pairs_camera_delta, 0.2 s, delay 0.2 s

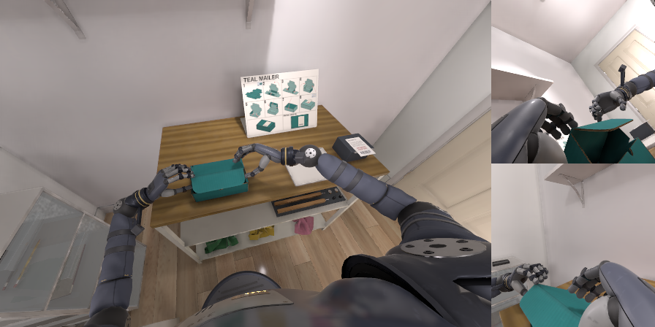R -11 12 567, -76 60 25, -60 -79 10, 50, tips 15 14 124, 21 79 126, 4 80 125, -12 80 122, -27 82 109. L -201 64 586, 83 -11 54, -30 73 62, 51, tips 15 -14 124, 21 -80 125, 4 -79 125, -13 -80 122, -28 -82 109. Base. Head -14 50. Camera 1424, 0 -64 -77

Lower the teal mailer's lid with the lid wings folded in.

R: position x=-82 y=+16 z=-4 rotation rx=-2.9 ry=+1.9 rz=-1.7 grip=-1 thumb thumb_x=+1 thumb_y=+0 thumb_z=+0 index index_x=+0 index_y=+0 index_z=+0 ring ring_x=+0 ring_y=+0 ring_z=+0 | L: position x=-1 y=+0 z=+1 rotation rx=-0.1 ry=+0.0 rz=+0.0 grip=-2 thumb thumb_x=+0 thumb_y=+0 thumb_z=+0 index index_x=-1 index_y=+6 index_z=-1 middle middle_x=+0 middle_y=+0 middle_z=+0 ring ring_x=+0 ring_y=-1 ring_z=+0 little little_x=+0 little_y=+0 little_z=+0 | base forward=+0 left=+0 turn_left=+0.0
